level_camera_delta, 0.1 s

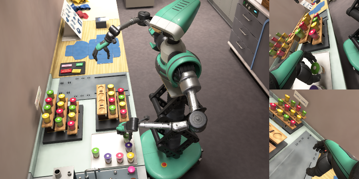R -254 1045 1641, 0 100 0, -98 0 -21, 69, tips 15 4 124, 21 89 126, 4 89 125, -13 89 122, -28 89 109. L -76 1244 1089, 1 100 1, 58 0 -81, 42, tips 16 -18 125, 24 -75 125, 7 -75 125, -10 -40 66, -21 -40 59. Base. Camera 1297, -1 63 78, 100 2 0

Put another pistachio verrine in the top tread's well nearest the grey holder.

R500500500500500500501t500500500m500500500l500502500 L500501500500500500492t499496500i500505500m500505500r500500500l500500500 B500500500
